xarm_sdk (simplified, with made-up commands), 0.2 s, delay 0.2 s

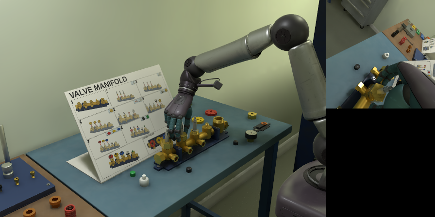R 502 160 87, 2 0 -100, -21 98 0, 46, tips 15 16 124, 23 77 125, 6 77 125, -10 40 66, -21 39 59. Base. Camera -217 966 632, 65 -65 -38, -71 -70 -1
arm.set_servo_cartesian([502.0, 159.9, 87.2, -179.9, 0.9, -167.9])
arm.set_gripper_position(409)
arm.move_thumb(15.0, 15.8, 124.2)
arm.move_index(23.5, 77.2, 125.3)
arm.move_middle(6.0, 76.8, 125.3)
arm.move_ring(-9.9, 40.4, 66.2)
arm.move_little(-21.0, 39.1, 59.4)
base.move(0.0, 0.0, 0.0)

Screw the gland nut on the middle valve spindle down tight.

arm.set_servo_cartesian([500.1, 159.2, 86.0, -180.0, 0.1, -113.7])
arm.set_gripper_position(414)
arm.move_thumb(15.4, 15.3, 124.2)
arm.move_index(23.5, 77.4, 125.3)
arm.move_middle(6.2, 78.0, 125.5)
arm.move_ring(-9.9, 39.9, 65.7)
arm.move_little(-21.5, 39.0, 58.7)
